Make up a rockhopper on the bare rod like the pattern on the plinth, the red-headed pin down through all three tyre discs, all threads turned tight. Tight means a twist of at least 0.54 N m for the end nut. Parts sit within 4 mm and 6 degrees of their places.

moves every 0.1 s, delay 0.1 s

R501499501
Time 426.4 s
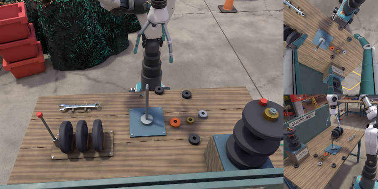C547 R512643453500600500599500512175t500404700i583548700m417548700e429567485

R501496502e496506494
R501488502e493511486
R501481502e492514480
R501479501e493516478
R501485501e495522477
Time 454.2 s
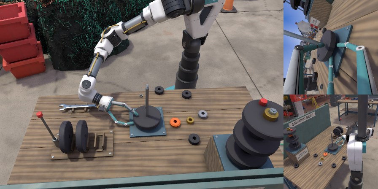C547 R484733429589532469472595516051t500468699i527516699m473517699e453671529

R485459510500497501500m500498500
R494452511500495502500t500497500i503502500m498501500
R507446513500491503500t500491500i508504500m493504500e490476507
R519444517500486505500i508504500e490476504
R531444521500480507500e490475499
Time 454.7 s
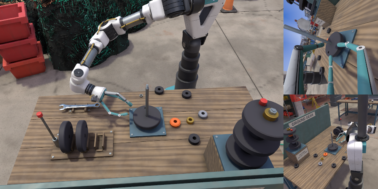C547 R478716433590534473469594515057t500465699i530518699m470517699e449662533

R541445524501475508500e490474493
R548446526501473509500e490473487
R552446527501471509500e492477482
R553446528501471509500e493478476
R554446529501471510500e494480471
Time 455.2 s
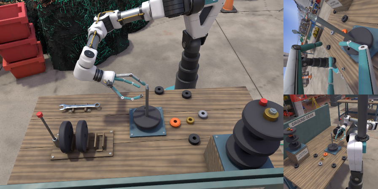C547 R494694445589546505454589502068t500459699i535520699m465520699e445651533

R554447529501471510500e494477467
R554447529501471510500e496477459
R555447528501471509500e498476452
R556449528501471509500e501473445
R559454524500471509500e506468435
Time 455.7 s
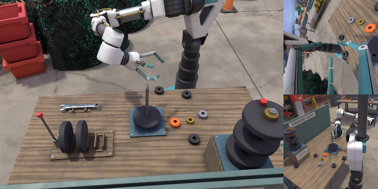C547 R519669462567560544444580478068t500459699i535520699m465520699e443639513

R562460519499471509500e513463426
R568470511497471508500
R572479504495472507500
R577488498494472506500
R580494493493472505500
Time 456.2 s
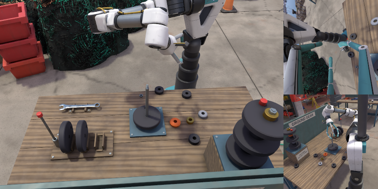C547 R544656468534569564449571450068t500459699i535520699m465520699e455618476

R582498490493472505500
R583499489492472504500
R583500490492472504500e601460435
R581501490491472504500e606469447
R577506488491472504500e606476460
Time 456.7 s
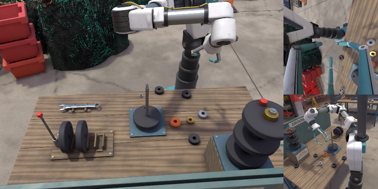C547 R574656464503577564469562428068t500459699i535520699m465520699e486601447

R571512484491472502500
R563521477491472500500
R555529472490472499500
R546538466490472497500
R541545462490471496500
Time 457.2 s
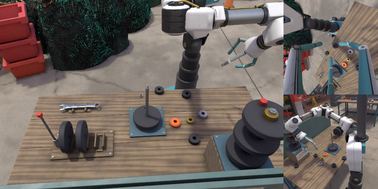C547 R602663454475584549501551414068t500459699i535520699m465520699e530596434

R537549459490471495500e551520498
R536550458490471495500e550511503
R536550457489472495500e545513504
R535550457489471495500e541521504
R535550457489471495500e537527504
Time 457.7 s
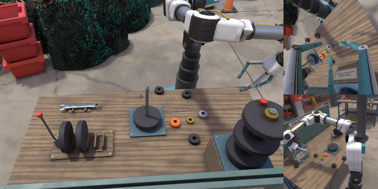C547 R619684435465590524541538417068t500459699i535520699m465520699e555603433

R534550458490471495500e533528505
R533550457490472495500e529530505
R529549456490473495500
R521547453491476495500
R510543450492480496500
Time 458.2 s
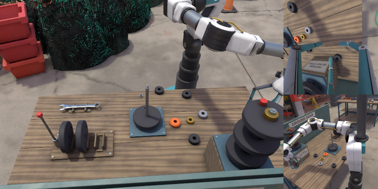C547 R635709412467594494577523440068t500459699i535520699m465520699e572618436

R495538447494485497500
R484533445496490497500
R477526449
R477520457
R481513470
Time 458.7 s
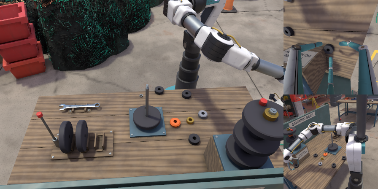C547 R633723390473595483587517454068t500459699i535520699m465520699e570627435

R487508480
R493503490
hold
hold
hold
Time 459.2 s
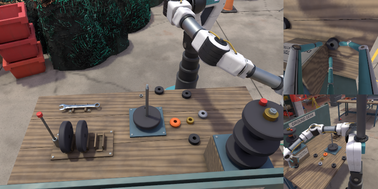C547 R628727381473595483587516454068t500459699i535520699m465520699e568631435

hold
R500499501
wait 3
R499503502
R499507502
R499515501
R499520501
R499522501
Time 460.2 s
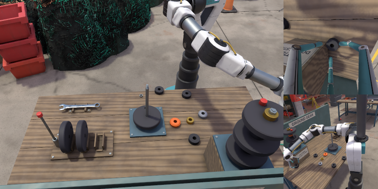C547 R627730381474595483587516454068t500459699i535520699m465520699e568632435

R499520501
R500513501
R500508502e506505503
hold
R500500501
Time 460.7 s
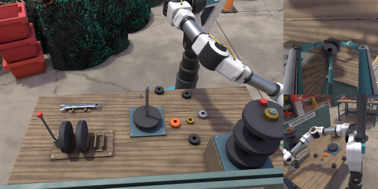C547 R627738381473595483587516454068t500459699i535520699m465520699e570637436

hold
hold
R500500501t500503500i498500501m502499500
R500501501t500505500i496498501m504498500
R500502501t500505500
Rt500505500i496498500m504498500
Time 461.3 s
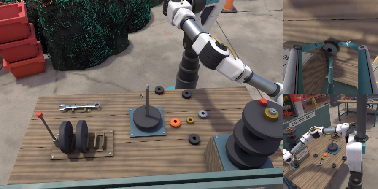C547 R627738381474595483587516454061t500463699i532518699m467519699e570637436

Rt500505500i496498500m504498500
Rt500505500i496498500m504498500
Rt500499500i496498501m499500500
Rt500499500i496498501m499500500
Rt500507498i493496498m508495498
Rt500515497i485492496m518490496
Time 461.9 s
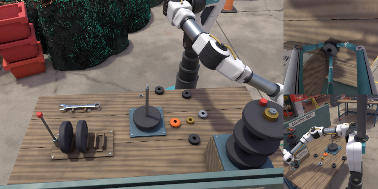C547 R627739381474595483587516454054t500465700i526515700m469518700e571637436

Rt500521495i478488493m525486493
Rt500519495
R501497501t500517496i479488493m523485493
R502494502499500500500
R506489504m523485493
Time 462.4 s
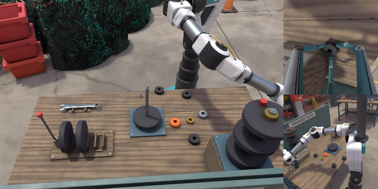C547 R627739381474595483587516454048t500470698i524514699m471518699e571637436

R510483507
R515477514
R519474523
R522472535
R523469543e507479501
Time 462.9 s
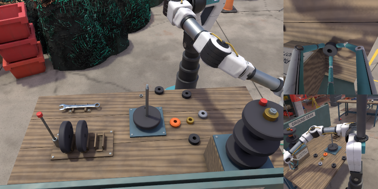C547 R631732384474595482587515454048t500470698i524514699m471517699e572634436

R521465547
R517459548
R512452545
R507443540
R503435535e494462500
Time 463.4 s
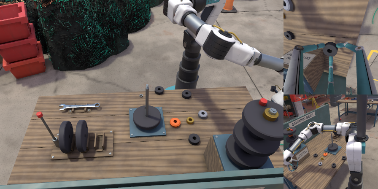C547 R640714405474595481587515454048t500470698i524514699m471517699e571620436

R501430533i479489493m524486493e494458502
R500427532
R499426531
R499427530
R499430529e497460510
